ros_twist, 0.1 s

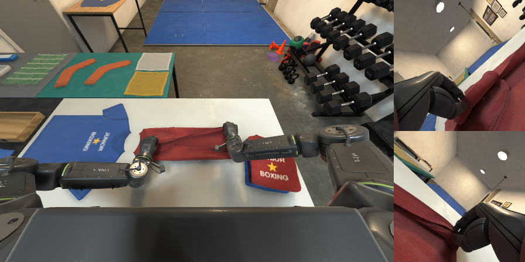R 517 -152 33, 52 -1 -85, 85 0 52, 2, tips 13 34 103, 18 48 105, 3 49 105, -11 43 102, -23 45 92. L 426 199 52, 55 0 -84, -84 0 -55, 0, tips 13 -36 103, 18 -48 105, 3 -46 105, -11 -42 103, -23 -43 92. Base. Head 0 57. Camera 123 0 623, 55 0 -84, 0 -100 0

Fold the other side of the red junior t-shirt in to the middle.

right_twist: {linear: {x: -0.003, y: 0.000, z: 0.000}, angular: {x: 0.04, y: -0.03, z: 0.00}}
right_gripper: {position: 0.000}
right_thumb: {thumb_x: 0.000, thumb_y: 0.000, thumb_z: 0.000}
right_index: {index_x: 0.000, index_y: 0.000, index_z: 0.000}
right_middle: {middle_x: 0.000, middle_y: 0.000, middle_z: 0.000}
right_ring: {ring_x: 0.000, ring_y: 0.000, ring_z: 0.000}
right_little: {little_x: 0.000, little_y: 0.000, little_z: 0.000}
left_twist: {linear: {x: -0.014, y: 0.002, z: -0.025}, angular: {x: 0.00, y: 0.00, z: 0.00}}
left_gripper: {position: 0.000}
left_thumb: {thumb_x: 0.000, thumb_y: 0.000, thumb_z: 0.000}
left_index: {index_x: 0.000, index_y: 0.000, index_z: 0.000}
left_middle: {middle_x: 0.000, middle_y: 0.000, middle_z: 0.000}
left_ring: {ring_x: 0.000, ring_y: 0.000, ring_z: 0.000}
left_little: {little_x: 0.000, little_y: 0.000, little_z: 0.000}
cmd_vel: {linear: {x: 0.000, y: 0.000}, angular: {z: 0.00}}
head: {pan: 0.00, tilt: 0.00}
